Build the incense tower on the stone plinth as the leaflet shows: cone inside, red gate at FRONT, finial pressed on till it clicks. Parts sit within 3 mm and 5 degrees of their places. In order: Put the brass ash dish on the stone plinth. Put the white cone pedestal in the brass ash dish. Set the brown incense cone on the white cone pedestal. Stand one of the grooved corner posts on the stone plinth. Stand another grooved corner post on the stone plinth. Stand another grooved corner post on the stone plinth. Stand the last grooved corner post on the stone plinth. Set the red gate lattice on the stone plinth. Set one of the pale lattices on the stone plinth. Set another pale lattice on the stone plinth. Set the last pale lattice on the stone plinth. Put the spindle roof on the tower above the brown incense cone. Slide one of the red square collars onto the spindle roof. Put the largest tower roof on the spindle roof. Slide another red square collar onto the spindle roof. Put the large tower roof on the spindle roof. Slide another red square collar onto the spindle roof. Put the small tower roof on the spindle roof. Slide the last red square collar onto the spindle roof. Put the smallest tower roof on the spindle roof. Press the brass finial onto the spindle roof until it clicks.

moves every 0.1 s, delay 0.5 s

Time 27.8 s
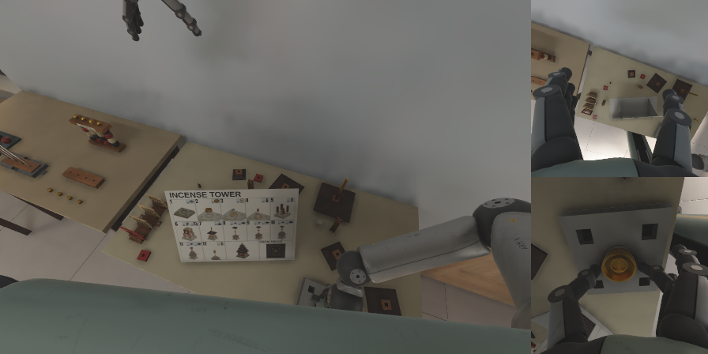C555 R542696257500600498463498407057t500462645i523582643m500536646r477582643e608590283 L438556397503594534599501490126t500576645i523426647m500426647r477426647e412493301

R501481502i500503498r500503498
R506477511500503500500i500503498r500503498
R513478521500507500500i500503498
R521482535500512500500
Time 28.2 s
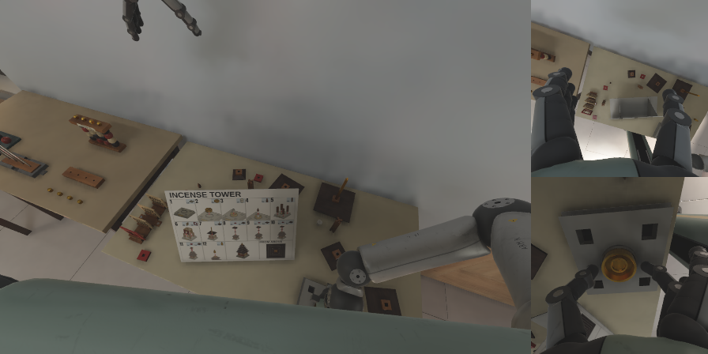C555 R542696257500600498463498407062t500459645i523597633m500539646r477597633e608590282 L438556397503594534599501490126t500576645i523426647m500426647r477426647e412493301

R527488545500515500500e525469492
R530491549500516500500e522471491
R528491551501516500500e516475493
R520490552501516500500
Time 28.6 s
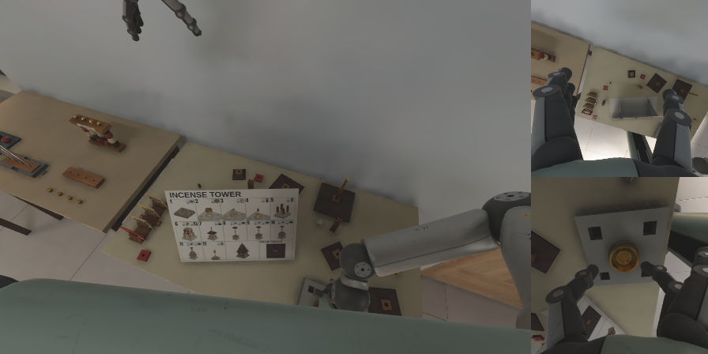C555 R544688261500600498460498408062t500459645i523602630m500539646r477602630e610587284 L438556398503594534599501490126t500576645i523426647m500426647r477426647e412493301

R512489556501517500500
R502489555500516499500
R494488556500516499500
R487488556500516500500e476495526
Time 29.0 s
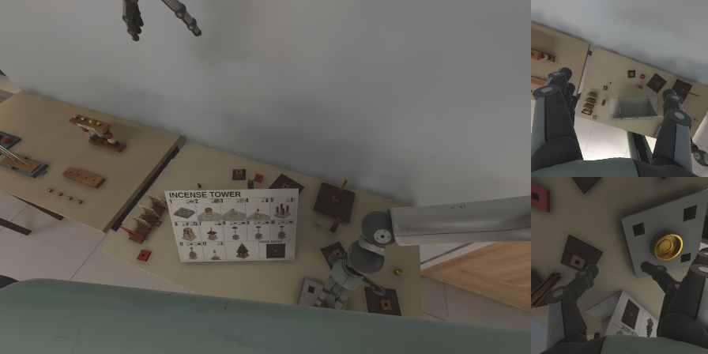C555 R556683280500600498441498419062t500459645i523603629m500539646r477602629e620574280 L438556397503594534599501490126t500576645i523426647m500426647r477426647e411493301

R485490553501515500500e473496526
R485501551501515500500e469503525
R487515544501513500500
R492533526501508500500
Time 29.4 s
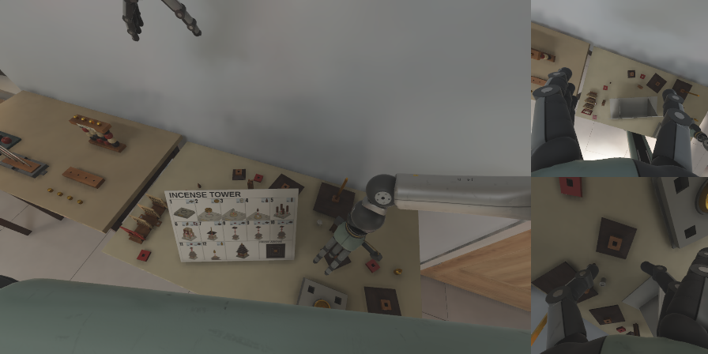C555 R560679305500600499423499436062t500459645i523603629m500539646r477602629e620568282 L438556397503594534599501490126t500576645i523426647m500426647r477426647e411493301

R497543510
R500538500
R501525498
R501513497
